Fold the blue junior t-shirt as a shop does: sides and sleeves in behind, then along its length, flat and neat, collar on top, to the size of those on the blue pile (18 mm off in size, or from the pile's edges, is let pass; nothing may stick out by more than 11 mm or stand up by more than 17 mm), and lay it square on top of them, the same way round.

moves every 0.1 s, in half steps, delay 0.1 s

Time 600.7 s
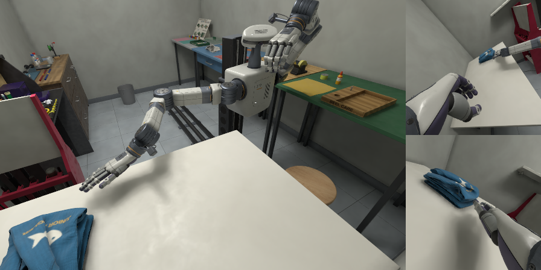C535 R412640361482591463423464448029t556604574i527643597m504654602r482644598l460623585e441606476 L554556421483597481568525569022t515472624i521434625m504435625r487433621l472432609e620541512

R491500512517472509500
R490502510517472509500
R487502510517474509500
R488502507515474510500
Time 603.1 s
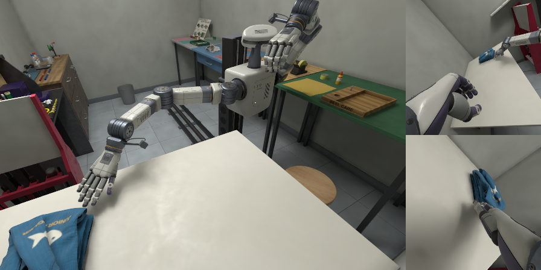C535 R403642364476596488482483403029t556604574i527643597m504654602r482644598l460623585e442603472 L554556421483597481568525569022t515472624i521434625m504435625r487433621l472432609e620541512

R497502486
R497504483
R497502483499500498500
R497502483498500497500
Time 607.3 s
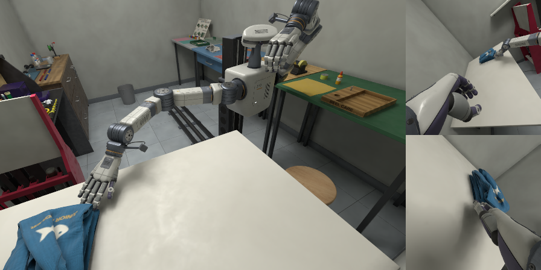C535 R404645361481597484481481404029t556604574i527643597m504653603r482644598l460623585e442605470 L555556421483597481568525569022t515472624i521434625m504435625r487433621l472432609e620541512

R535510510m502496504
R545510511m503496504
R550510511505500497500
R554510511i503495506m504496504
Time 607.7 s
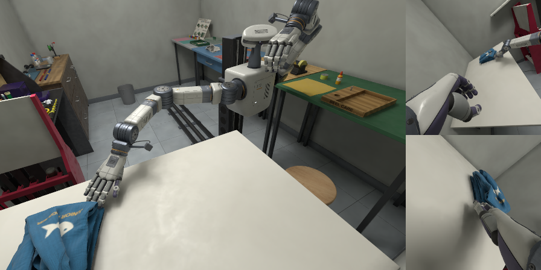C535 R409645363481597484479480404029t556604574i525643597m503653602r482644598l460623585e441603474 L554556421483597481568525569022t515472624i521434625m504435625r487433621l472432609e620541512

R557510512505500497500
R560510513m505497504
R561510512507498496500i503494506
R561510512507498496500i503493507
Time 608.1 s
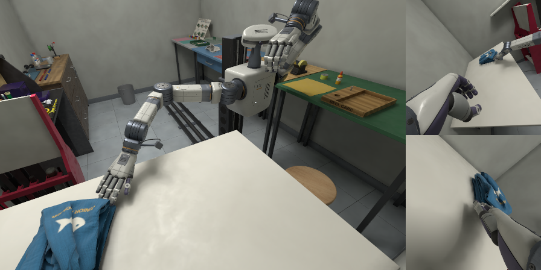C535 R419645365483597484477480405029t556604574i526643597m503653602r482644598l460623585e441600478 L554556421483597481568525569022t515472624i521434625m504435625r487433621l472432609e620541512

R561510512504500495500m506497504e499498510
R560510513i503495504m506497503e499498510
R556508510505500497500i503496504m506495504e499498507
R553506509505498497500i501501499m505492508e500498500
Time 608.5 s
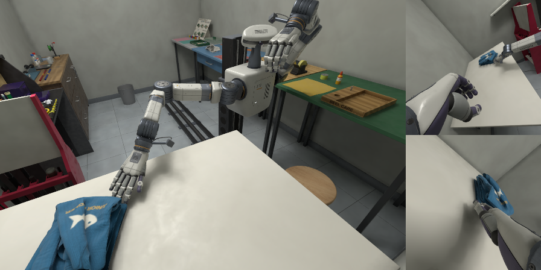C535 R430646368484597484475480405028t556604574i528639602m504655600r482644598l460623585e440599481 L554556421483597481568525569022t515472624i521434625m504435625r487433621l472432609e620541512

R550506511i498505496m505491509
R544508510505498497500i497505495m506495504
R539510508505500497500m506496502
R531510506i499503497
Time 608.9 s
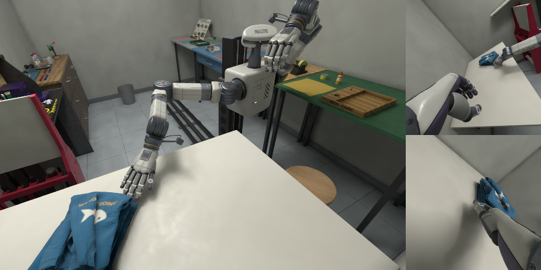C535 R438645369485598484475480405029t556604574i528643598m503653603r482644598l460623585e440599483 L554556421483597481568525569022t515472624i521434625m504435625r487433621l472432609e620541512

R518508504505498497500i500502498m506495503
Rm505495504
Ri500501499m504493507
Ri500501498m504493507
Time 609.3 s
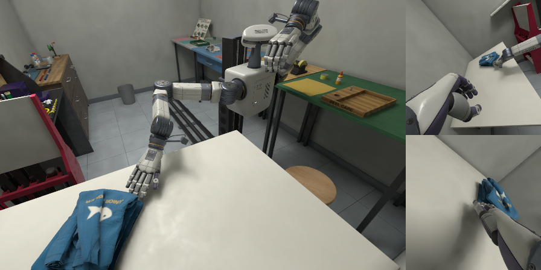C535 R442646370486598484474481405030t556604574i527644596m506655599r482644598l460623585e440598483 L554556421483597481568525569022t515472624i521434625m504435625r487433621l472432609e620541512

Rm503493507
hold
Ri500501498m502493507
R507506501i500501498
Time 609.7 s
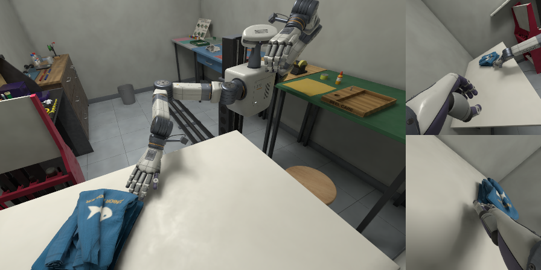C535 R442646370486598484474481405029t556604574i526643598m506654599r482644598l460623585e440598483 L554556421483597481568525569022t515472624i521434625m504435625r487433621l472432609e620541512

R517506502504500500500i500501498m502493508
R529506502503502498500m502493508
R538506502503502498500
R542506502503502498500m503493509
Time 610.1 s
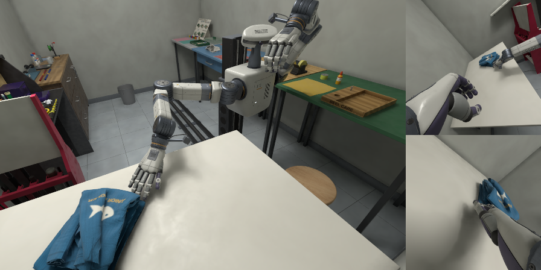C535 R445646371487598485473481405029t556604574i526641600m504655599r482644598l460623585e440598482 L554556421483597481568525569022t515472624i521434625m504435625r487433621l472432609e620541512

R546506504m504492509
R549506505503502498500m504492509
R553506505m505492510
R556508506504502500500m505492510
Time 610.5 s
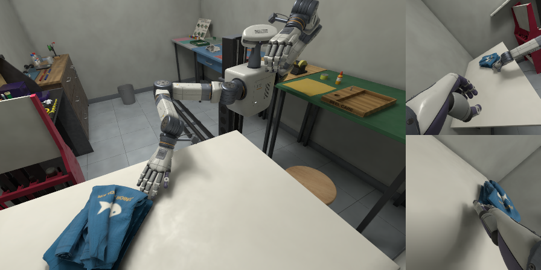C535 R453646371487598485471481406029t556604574i526641600m503655600r482644598l460623585e441598481 L554556421483597481568525569022t515472624i521434625m504435625r487433621l472432609e620541512

R558508505504502500500m505491510
R558508506503502498500m506492509
R561506507503502498500m506491510
R565506510503502498500m506492508
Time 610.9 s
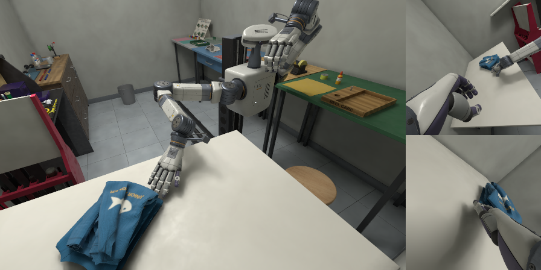C535 R463646372486598484468481407029t556604574i526641600m503655600r482644598l460623585e441598478 L554556421483597481568525569022t515472624i521434625m504435625r487433621l472432609e620541512

R565506510505502497500m506491509
R566508511505502497500m506491509e506510469
R566508511506502499500
R567508513504502500500m506490510
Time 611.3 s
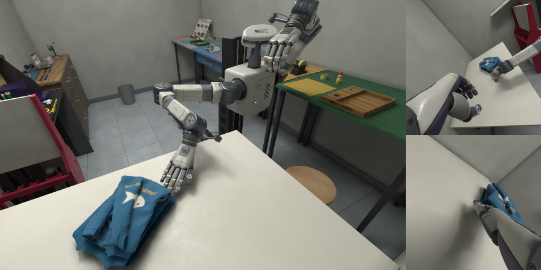C535 R474646374487598485465481408029t556604574i526641600m504655600r482644598l460623585e442598474 L554556421483597481568525569022t515472624i521434625m504435625r487433621l472432609e620541512

R565508514m506489511
R566508516503500498500
R567508518505500497500m506489511
R564508517506502499500
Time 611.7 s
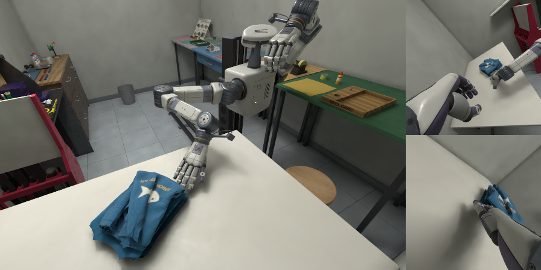C535 R485645377486598484463480409029t556604574i526641600m504654601r482644598l460623585e443600468 L554556421483597481568525569022t515472624i521434625m504435625r487433621l472432609e620541512

R564508517
R564508517506500499500m506489511
R563508518505500497500
R560508517m506488511
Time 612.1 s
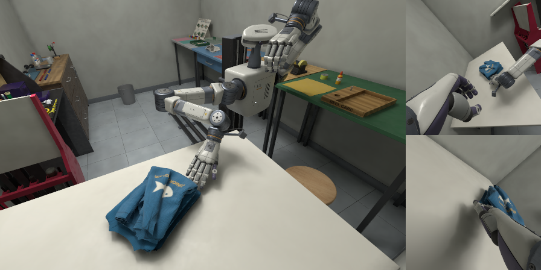C535 R496645380486598485461481410029t556604574i526641600m504654601r482644598l460623585e446601461 L554556421483597481568525569022t515472624i521434625m504435625r487433621l472432609e620541512

R560508517506500499500
R558508518506500499500
R555508517506500499500
R553508516m505488512
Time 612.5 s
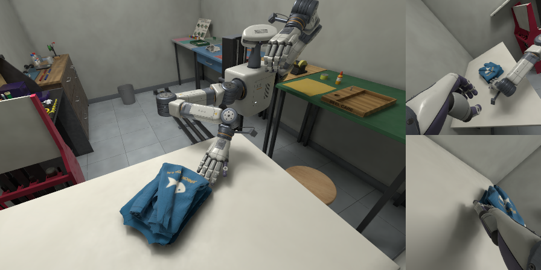C535 R506645383486598485459481411028t556604574i526641600m505654601r482644598l460623585e449603453 L554556421483597481568525569022t515472624i521434625m504435625r487433621l472432609e620541512

R548508517506500499500
R545510516m505488512
R543510515
R540508514
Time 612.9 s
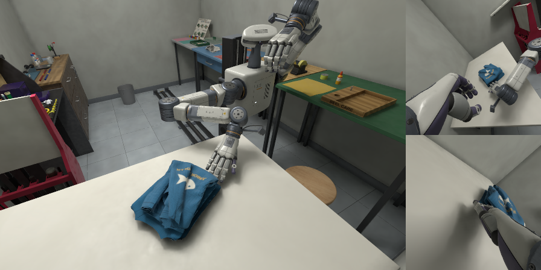C535 R514645386485598485458481411028t556604574i526641600m505654601r482644598l460623585e453606446 L554556421483597481568525569022t515472624i521434625m504435625r487433621l472432609e620541512

R536508515506498499500
R529508511
hold
hold
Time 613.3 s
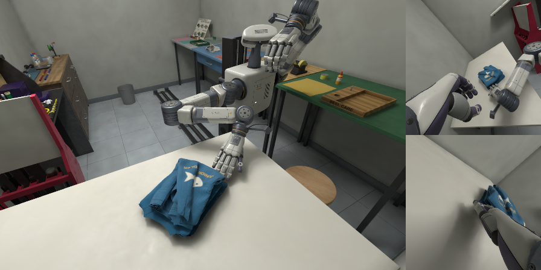C535 R520645388485598486457481412028t556604574i526641600m505654601r482644598l460623585e457608440 L554556421483597481568525569022t515472624i521434625m504435625r487433621l472432609e620541512

hold
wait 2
R505502502m504487512
R506496503
R505490504m504487512
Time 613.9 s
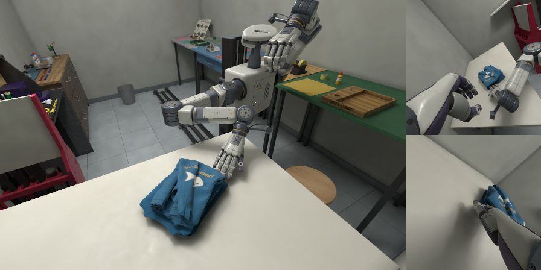C535 R520645388485598486458481412028t556604574i526641600m505653602r482644598l460623585e458608440 L554556421483597481568525569022t515472624i521434625m504435625r487433621l472432609e620541512

R503486505
R499482507502496499500m501491507
R498480513497494499500m497507494
R498478517496494500500m496509492
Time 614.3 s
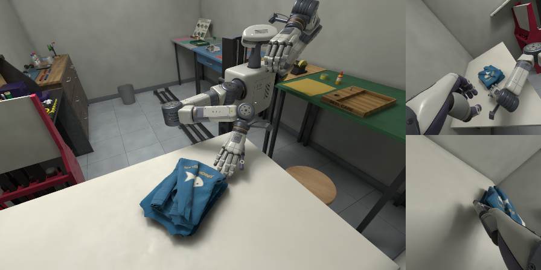C535 R521643389486598487459482411022t556604574i526641600m509640614r482644598l460623585e458608439 L554556421483597481567525569022t515472624i521434625m504435625r487433621l472432609e620541512

R496478518496492500500m496510491
R498478517496492500500m498507493
R496478514493492499500
R491476496491494500500
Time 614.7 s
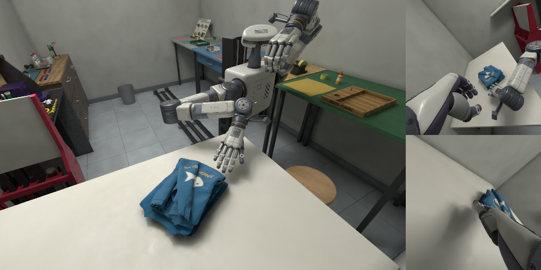C535 R520639392486598483463479409027t556604574i526641600m504650605r482644598l460623585e455607442 L554556421483597481568525569022t515472624i521434625m504435625r487433621l472432609e620541512

R484472475488496500500
R476468456486498499500
R472462449482498501500e485498522
R466458448480496502500e482500526
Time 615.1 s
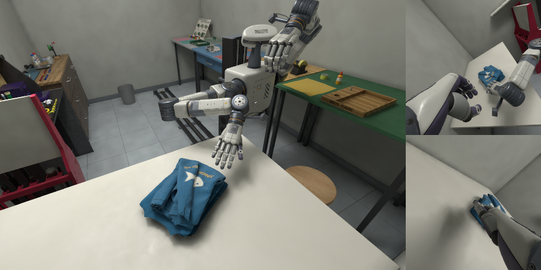C535 R518633388487596476466473410028t556604574i526641600m504653602r482644598l460623585e453605446 L554556421483597481568525569022t515472624i521434625m504435625r487433621l472432609e620541512

R463454445479496503500
R456448442475496505500
R453446441474494507500
R450444443474494507500
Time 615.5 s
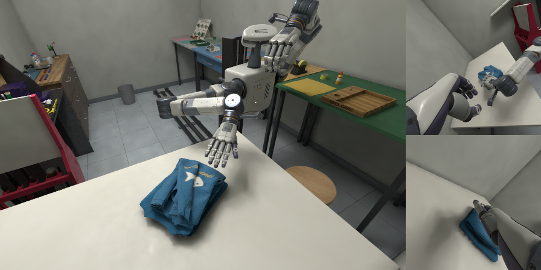C535 R511625378486592463469461413028t556604574i526641600m504653602r482644598l460623585e450605451 L554556421483597481568525569022t515472624i521434625m504435625r487433621l472432609e620541512

R448442444474494507500
R447442445474492507500
R445442446475492509500
R443446447475490509500
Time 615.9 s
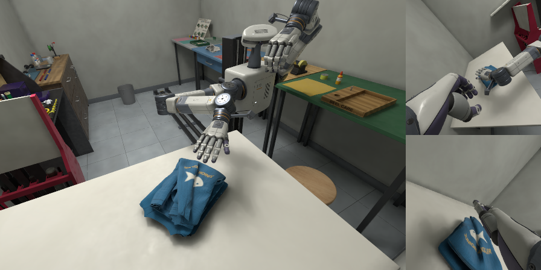C535 R501614366483584448475446420028t556604574i526641600m504653602r482644598l460623585e447604457 L554556421483597481568525569022t515472624i521434625m504435625r487433621l472432609e620541512

R444448449475490509500
R443452452475488509500
R445456455478488510500e490504526
R443460459480488509500e490506526
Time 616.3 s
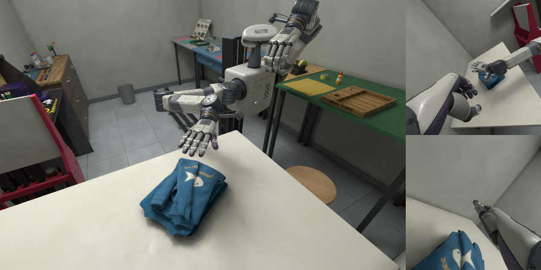C535 R491603356483574435484433428028t556604574i526641600m504653602r482644598l460623585e445603463 L554556421483597481568525569022t515472624i521434625m504435625r487433621l472432609e620541512

R445466462482486508500e492506523
R447474466483484507500
R449482471484482509500
R450490475488482507500
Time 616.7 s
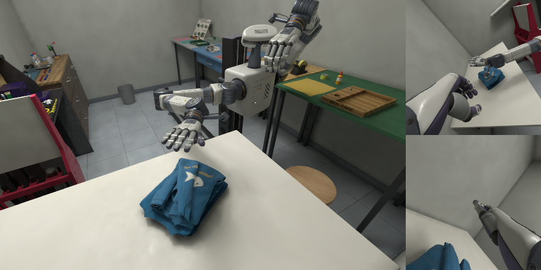C535 R480596348485565425494424435028t556604574i526641600m504653602r482644598l460623585e443603467 L554556421483597481568525569022t515472624i521434625m504435625r487433621l472432609e620541512

R450496480490480506500
R452504483493480504500
R452510488495478503500
R456516495497478502500
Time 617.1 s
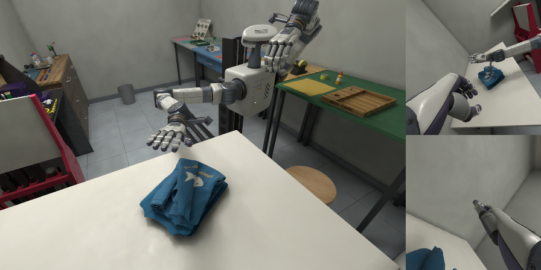C535 R471595344492559420506420440028t556604574i526641600m504653602r482644598l460623585e442603472 L554556421483597481568525569022t515472624i521434625m504435625r487433621l472432609e620541512

R456520499499478503500
R457526505503478501500
R459528509504478500500
R461532517505478497500
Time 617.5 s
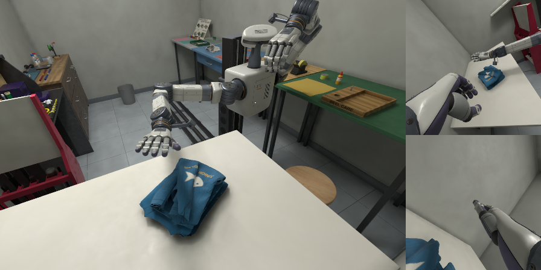C535 R463599343503559419515420442028t556604574i526641600m504653602r482644598l460623585e442597476 L554556421483597481568525569022t515472624i521434625m504435625r487433621l472432609e620541512

R463534520505478497500
R464536525508478498500
R466538526510478497500
R468538529511480496500
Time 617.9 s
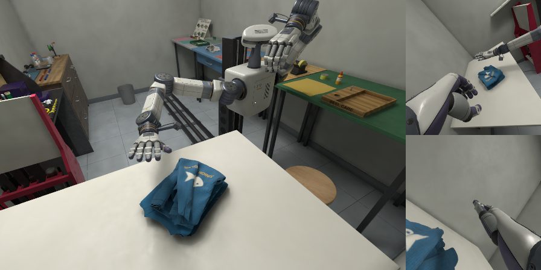C535 R457605347515561422522421442028t556604574i526641600m504653602r482644598l460623585e443588479 L554556421483597481568525569022t515472624i521434625m504435625r487433621l472432609e620541512

R470536533511482496500
R471534534511484496500
R473530533511484496500
R476528532511486496500
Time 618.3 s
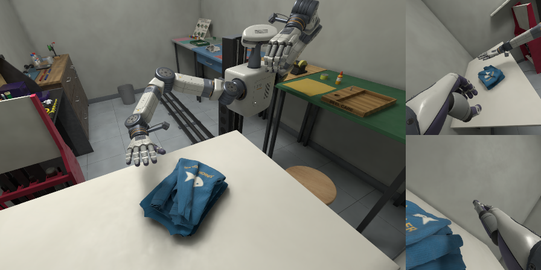C535 R451612353525566429528425440028t556604574i526641600m504653602r482644598l460623585e445582478 L554556421483597481568525569022t515472624i521434625m504435625r487433621l472432609e620541512

R480526530511488499500
R487516521506492499500
hold
hold
